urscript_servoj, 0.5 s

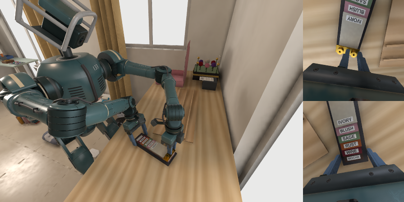R joints 97 -2 -113 107 -107 72 -64, 358 64 17, 29 -1 -96, -5 -100 -1, 79. L joints 85 19 -93 74 -94 84 -127, 536 75 43, 1 0 -100, 4 100 0, 24. Torso joints 335. Base. Camera 699 -300 563, -49 68 -54, 82 57 -3
servoj([1.6848, -0.0281, -1.9730, 1.8641, -1.8734, 1.2606, -1.1117]) # right
rq_move(71) # right
servoj([1.4775, 0.3242, -1.6172, 1.2855, -1.6408, 1.4685, -2.2144]) # left
rq_move(200) # left
set_torso([0.335])
set_base([0.000, 0.000, 0.0000])

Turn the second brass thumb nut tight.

servoj([1.6854, -0.0300, -1.9729, 1.8636, -1.8722, 1.2633, -1.1099]) # right
rq_move(85) # right
servoj([1.4596, 0.3316, -1.5888, 1.2938, -1.6627, 1.4816, -1.1041]) # left
